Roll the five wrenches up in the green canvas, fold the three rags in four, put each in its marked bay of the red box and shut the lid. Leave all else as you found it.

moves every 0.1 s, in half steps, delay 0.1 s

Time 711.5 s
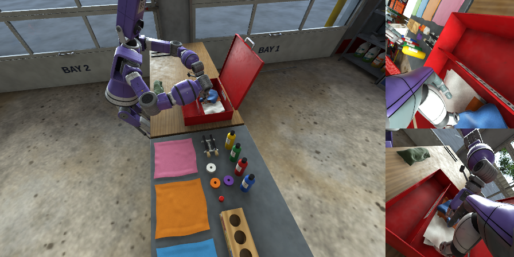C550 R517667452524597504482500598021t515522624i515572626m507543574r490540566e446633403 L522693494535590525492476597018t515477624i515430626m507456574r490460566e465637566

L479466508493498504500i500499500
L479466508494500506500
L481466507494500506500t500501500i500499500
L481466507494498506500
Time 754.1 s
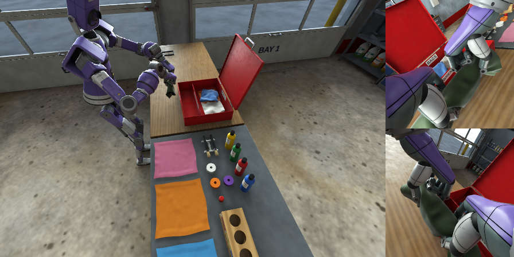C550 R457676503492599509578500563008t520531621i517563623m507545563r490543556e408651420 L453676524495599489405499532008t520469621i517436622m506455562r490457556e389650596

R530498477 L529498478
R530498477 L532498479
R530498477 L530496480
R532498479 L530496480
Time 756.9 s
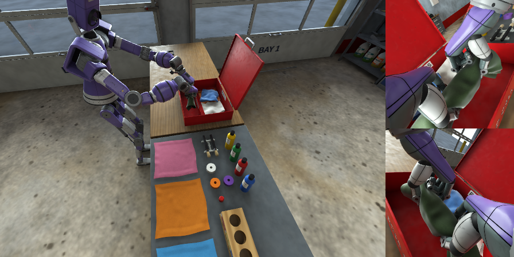C550 R493691484492599509578500563007t520532621i517563623m507545563r490543556e415648427 L490690505496599489405500532008t520469621i517436622m506455562r490457556e407644562

R500516500 L500516500
R500516500 L498516501
R500516500 L498516501
R500516500 L500516500
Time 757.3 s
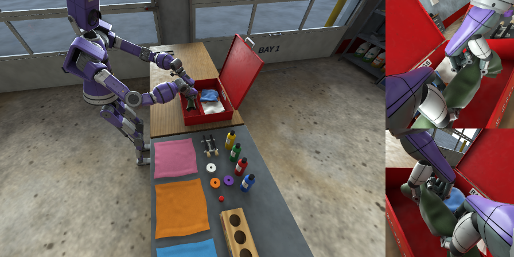C550 R493695484492599509578500563007t520532621i517563623m507545563r490543556e414649428 L490694505496599489405500532008t520469621i517436622m506455562r490457556e407645561

R500516500 L500516500
R500514500 L501514502
R497514499 L498514501
R496514498 L496514500
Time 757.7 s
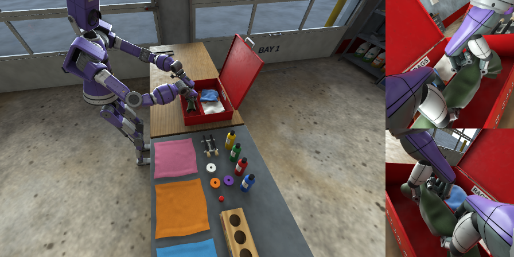C550 R494699484492599509578500563007t520532621i517563623m507545563r490543556e414651429 L490698505496599489405500532008t520469621i517436622m506455562r490457556e406646560

R495512499 L496512500500500500500
R496512500 L497512499
R497512499 L497512499
R497512499 L496512500
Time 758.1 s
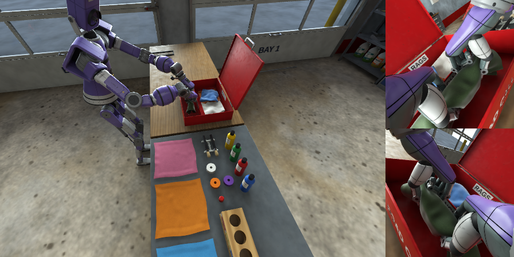C550 R493702484493599509578500563007t520532621i517563623m507545563r490543556e413652430 L489702505496599489405499532008t520469621i517436622m506455562r490457556e406648559

R496512500 L496512500
R495512499 L496512500
R496512498 L496512500
R496512498 L496512500
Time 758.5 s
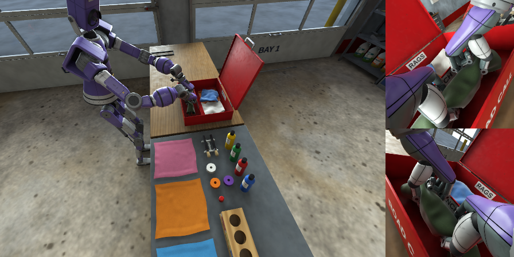C550 R492705484493599509578500563007t520532621i517563623m507545563r490543556e412653430 L488705505496599489405499532008t520469621i517436622m506455562r490457556e405649558

R495514499 L496514500
R497512499 L497512499
R499506498
hold
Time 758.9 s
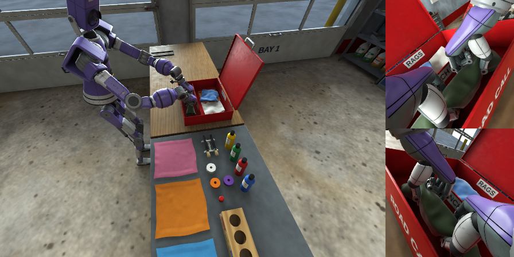C550 R491709483492599509578500563007t520532621i517563623m507545563r490543556e411654430 L488709505496599489405500532008t520469621i517436622m506455562r490457556e404650558

hold
hold
R498500501 L498500501e503492505
R500504500 L498504501e505490504
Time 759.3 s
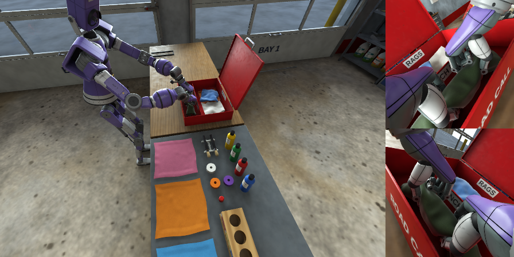C550 R491709483492599509578500563007t520532621i517563623m507545563r490543556e411654430 L488709504496599489405500532008t520469621i517436622m506455562r490457556e404650557

R500506500 L501506502e504492502
R499508498 L500508500e504496500
R500506500 L500506500e504496502
R500506500 L500504500e504496502
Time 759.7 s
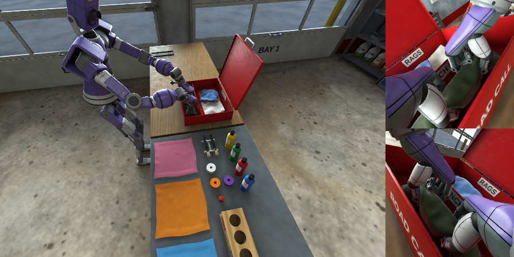C550 R492711483492599509578500563007t520532621i517563623m507545563r490543556e411655431 L488711505496599489405500532008t520469621i517437622m506455562r490457556e405649558

R500508500 L500504500e503496501
R500508500 L500504500e504494500
R500506500 L500504500e504494500
R497506499 L500504500e503494501
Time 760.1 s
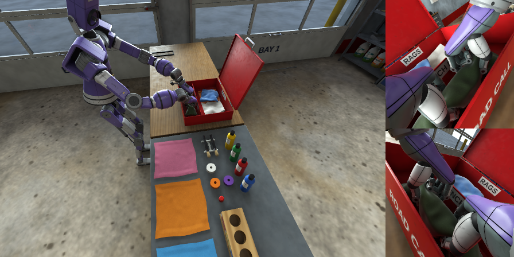C550 R492712484493599509578500563007t520531621i517562623m507545563r490543555e411655432 L488712505496599489405500532008t520469621i517437622m506455562r490457556e405648558

R498504501 L500504500e504496502
R500504500 L501504502e504496502
R500506500 L501506502e504496502
R500506500 L501504502e503494501
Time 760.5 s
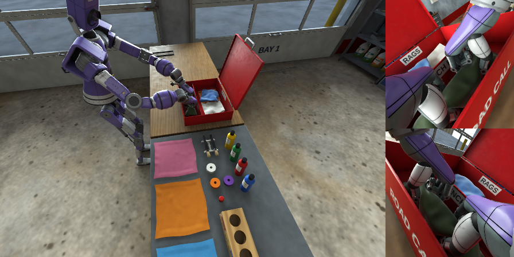C550 R492713483493599509578500563008t520531621i517562623m507545563r490543555e411655432 L488713505496599489405500532008t520469622i517438621m506455562r490457556e406647558

R500498500 L500498500e497504499
Le497506499
hold
hold
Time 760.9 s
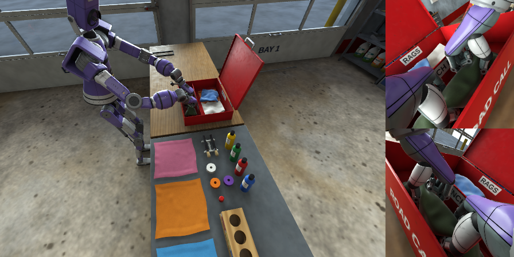C550 R492713483492599509578500563008t520531621i517562623m507545562r490543555e411655432 L488713505496599489405500532008t520469622i517438621m506455562r490457556e406647558

hold
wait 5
L501498502
hold
hold
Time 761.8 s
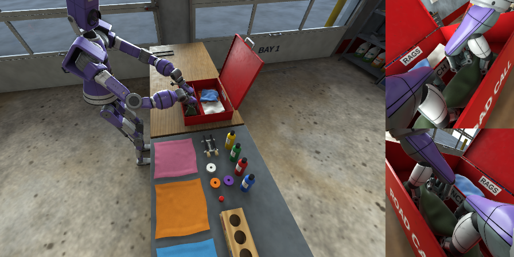C550 R492713483493599509578500563008t520531621i517562623m507545563r490543555e411655432 L488713505496599489405500532008t520469622i517438621m506455562r490457556e406647558

R502500499
Rt498507498i501494499 Lt498494498i501504499
Rt497506498i500495499 Lt497496499i500503500
Rt497504499i500497500m500500501r500500501 L500500500t497498499i500501500m500500502r500500501
Rt496493502i499508502m500499504r500499504 Lt496508502i499491502m500501505r500501504
Rt496477504i499524503m500498508r500500507 Lt496524503i498476504m500501506r500501505
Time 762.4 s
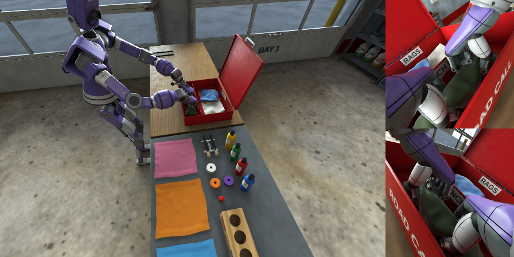C550 R492713484493599509578500563008t520531621i517563624m507545563r490543556e411655432 L488713505496599489405500532009t519470622i517437622m506455562r490457556e406646558

Rt496471503i498528501m500500506r500498508 Lt497527503i498473503m500502508r500503507
Ri499520499m500500506r500498507 Lt498521501i499478500m500501508r500502507
Rm500500505 Lt500510499i500491499m500500506
L502500499t500503499i500498499
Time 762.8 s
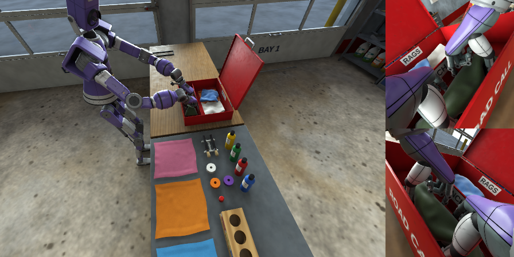C550 R492713483493599509578500563049t515504625i515591626m507544571r490541564e411655432 L488713505496599489405500532048t515496625i515408626m506457572r490460564e406646558

Li500501500
hold
hold
hold
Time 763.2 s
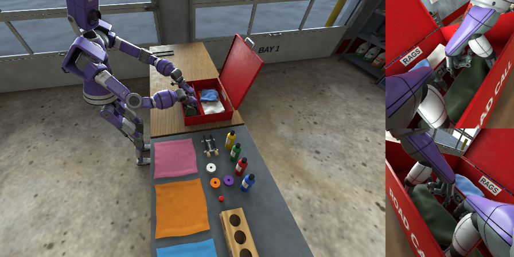C550 R492713483492599509578500563053t515500625i515593625m507543574r490540566e411655432 L488713504496599489405500532053t515500624i515406625m506457574r490460566e406646557

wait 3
Lt500500501
hold
hold
Lt500499500
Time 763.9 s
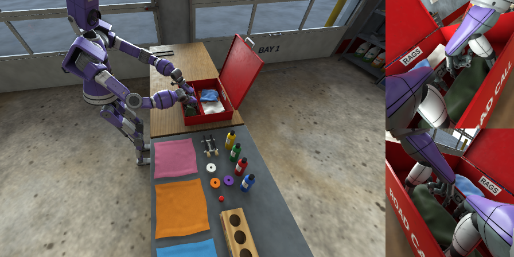C550 R492713483492599509578500563053t515500625i515593625m507544574r490540566e411655432 L488713505496599489405500532054t515500625i515406625m506457575r490460566e406646557

hold
R500496500 L500496500e504494507
R500488500 L498488501e506490513
R500482500 L498482501
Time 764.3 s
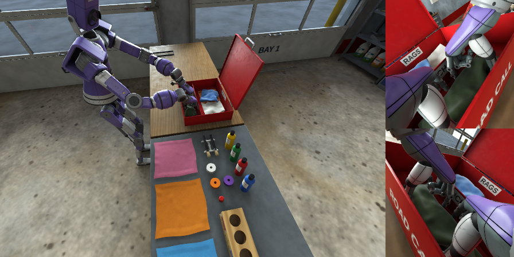C550 R492712483492599509578500563053t515500625i515593625m507544574r490540566e411655432 L488712505496599489405500532053t515500625i515406625m506457575r490460566e407646558

R501478502 L500478500
R500480500 L500480500
R502480499 L500480500
R502480499 L499480498
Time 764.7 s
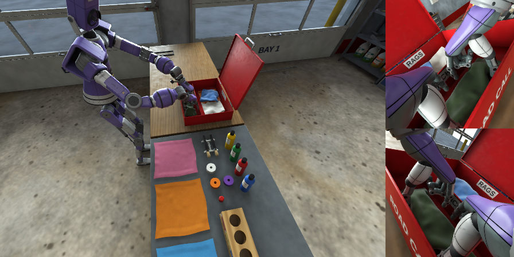C550 R492708484493599509578500563053t515500625i515593625m507544574r490540566e412654431 L488708505496599489405500532053t515500625i515406625m506457575r490460566e407644560

R500480500 L500480500
R500476500 L500476500
R500468500 L500468500
R500460500 L500460500
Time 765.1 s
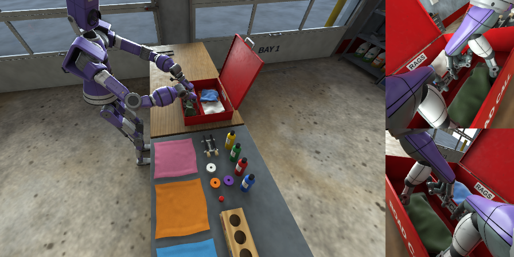C550 R492703483493599509578500563053t515500625i515593625m507544574r490540566e412653429 L488703505496599489405500532053t515500625i515406625m506457575r490460566e408643563

R500458500 L500458500
R500458500 L498460501
R500458500503500501500 L501458502
R501456495502500499500 L500456504
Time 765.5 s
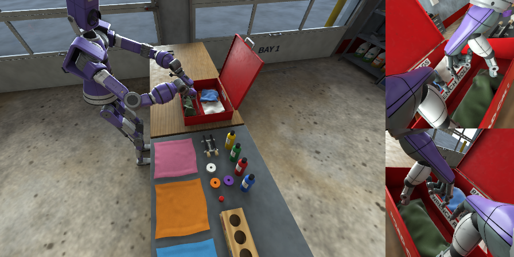C550 R492693483493599509578500563053t515500625i515593625m507544574r490540566e413650427 L488693505496599489405500532053t515500625i515406625m506457575r490460566e409640566

R505454485501500495500 L498454513500500496500
R505450478502500492500 L499448522501500490500
R504448476501500490500 L498448524503500489500e500480539
R507448477501502490500 L498448524502500492500
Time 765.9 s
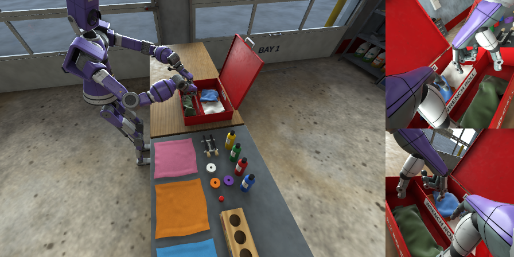C550 R493683480497599511578495563053t515500625i515593625m507544574r490540566e413647424 L488682508501599489405505532053t515500625i515406625m506457575r490460566e409637571

R509448476501502490500 L498448524502500492500
R505458481502500492500 L498460520502500492500
R501478490 L500478512
hold
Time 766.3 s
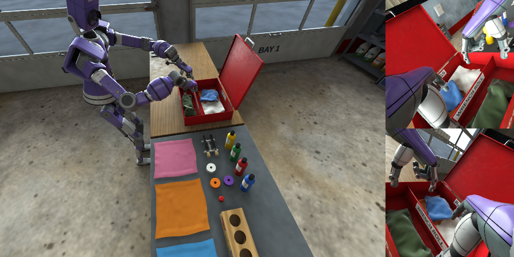C550 R494673476504599512578489562053t515500625i515593625m507544574r490540566e412644419 L488673513508599491406510532053t515500625i515406625m506457575r490460566e409633579

hold
hold
Ri500501500
Rt500497500i502504501m499501509r500499503
Rt500493500i504508500m498511531r500499521
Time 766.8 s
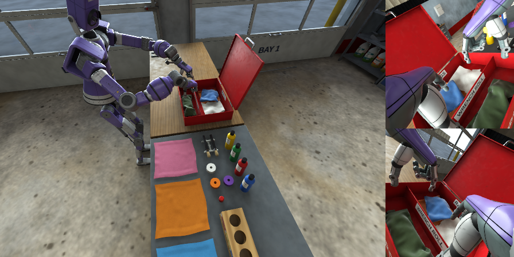C550 R494673476504599512578490562053t515500625i515594625m506543575r490540567e412644419 L488672513507599491406510532053t515500625i515406625m506457575r490460566e409632579

Rt500490499i505510499m498540547r498523548
Rt500491498i504508498m498552538r497558550
Rm500547518r498560530
Rm500527502
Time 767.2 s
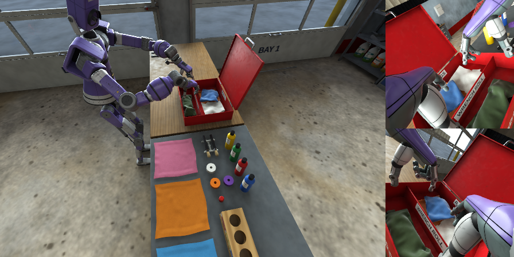C550 R494673476504599512578490562091t515490623i520605624m504587625r487577622e412644419 L488672513507599491406510532053t515500625i515406625m506457575r490460566e409632579

Rm500513499r500518498
Rm500505499
R507486503501502497500t500507502i500493502m500495500r500498499 L495498510
R518454510504508491500m500495500r500496500 L482492536502506499500
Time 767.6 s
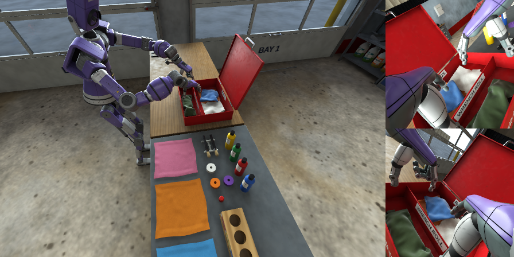C550 R495672476504599512578489562096t515488623i521606624m504606625r487605622e412644419 L488672513507599491406510532053t515500625i515406625m506457575r490460566e409632579

R526424519509512483500t500508501i500492501m500495500r500496500 L471486560503512498500
R528414523509514480500t501503500i500497500m500499500r500496500 L467484569502512499500
R528416523508514481500t501507501i500497500m500497500r500494500 L468486566503512501500e469486565
R531414521509516480500t500501500i500499500m500499500r500500499 L469484568504512500500
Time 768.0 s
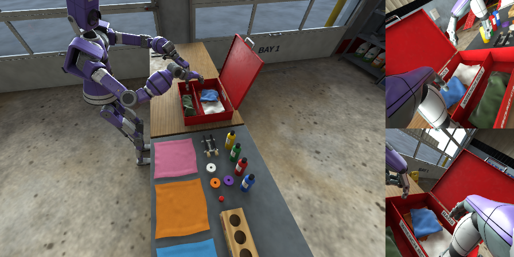C550 R501656480517597516581476554087t515497624i521597625m504600625r487598622e414641420 L481670526508599492408510539053t515500625i515406625m506457575r490460566e404632590

R531416521509516480500t500504500i500495500m500495500r500497500 L469484565503512498500
R530418522508514481500m500495500r500496500 L469486565502512499500
R529418520508514481500t500503500i500496500m500495500r500495500 L468484566503512501500
R530416522509514480500t500503500i500497500m500495500r500495500 L469484568503512501500
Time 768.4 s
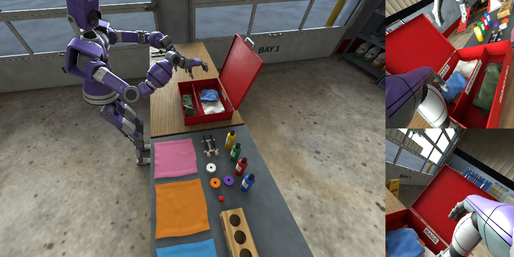C550 R508637485533592520582462542077t515501625i521592625m504595625r487594622e419637424 L474666541509599494413511547053t515499625i515406625m506457575r490460566e395629604

R532420523508514481500t500504500i500495500m500495500r500495500 L469488565503514501500
R538426524506514482500m500495500r500495500 L468496564502514499500
R542434524504514484500t500504500i500495500m500495500r500495500e526472536 L469504561500514500500
R544438523503512482500i500495500m500495500r500495500e524470537 L470508558499516503500
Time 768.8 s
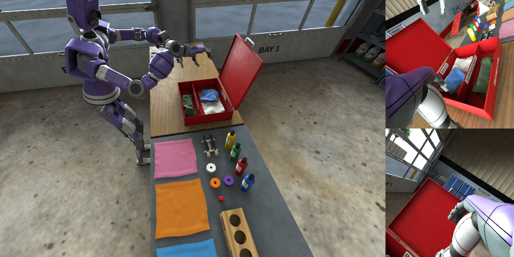C550 R516620490547586521580449531068t515505625i521587625m504589625r487588622e425633432 L467664555509599495418511556053t515500625i515406625m506457575r490460566e385627614

R544436523503512482500t500507500i500495500m500495500r500495500 L470508558499516503500
R543434525503512482500t500503500i500495500m500495500r500495500 L471506560500516500500
R543438525503512482500t500507500i501495500m500495500r500495500 L471508560500516500500
R542440524503514482500t500503500i501495500m500495500r500495500 L471506560500516500500
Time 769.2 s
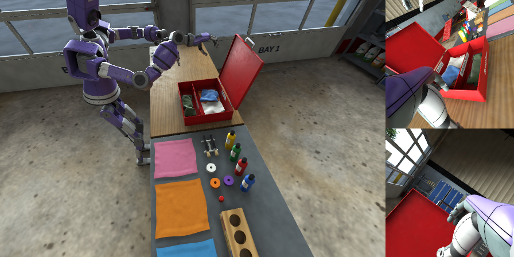C550 R526605495559579518575438522056t515510625i521581625m504582625r487581622e430625441 L460666568508599494426510566053t515500625i515406625m506457575r490460566e375626621

R545438524503514482500t500507500i500495500m500495500r500495500 L470508558501516502500e463488520
R545438524503512482500t500504500i500495500m500495500r500495500 L470508558501514502500
R536446521502510485500t500504500i500496500m500495500r500495500 L474504550500512500500
R519474512t500504500m500496500r500497500 L486504527498508501500
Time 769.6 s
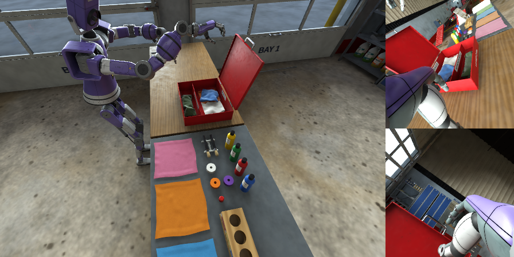C550 R536591500570570514568428514043t515517625i521574625m504576625r487575622e433617453 L453667580507600493433510574053t515500625i515406625m506457575r490460566e367624626

R505494501i500498500m500499500
Rt501512498i500493499m500497499
Rt500501500i500499500m499500500
Rt499499500i500502500m500499500
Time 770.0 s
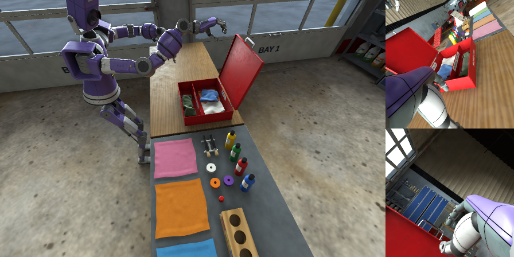C550 R538589501572568513567427513031t516525624i521569625m504572625r487573622e434614456 L452668582507599492435510575053t515500625i515406625m506457575r490460566e365624626

hold
B507500500
B520500500
B535500500
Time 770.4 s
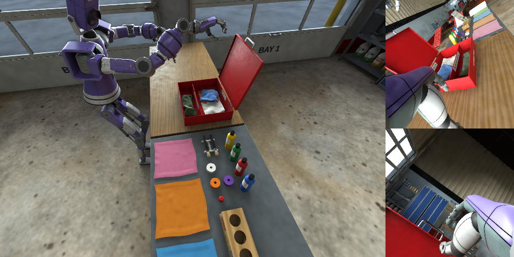C550 R538588501572568513567427513036t515521624i521572625m504572625r487573622e435614456 L453667582507599492435510575053t515500625i515406625m506457575r490460566e366624627

B547500499
B553500499
B553500499
B546500500
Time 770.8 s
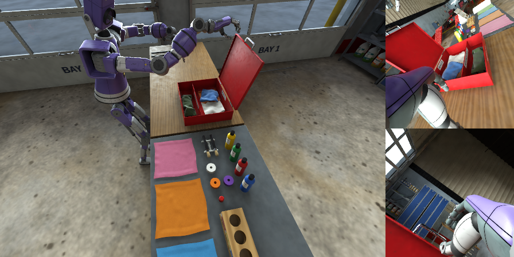C550 R557590504572568513567427513036t515521624i521572625m504572625r487573622e453614460 L472668586507599492435510575053t515500625i515406625m506457575r490460566e385624630

B534500500
B517500500
hold
hold
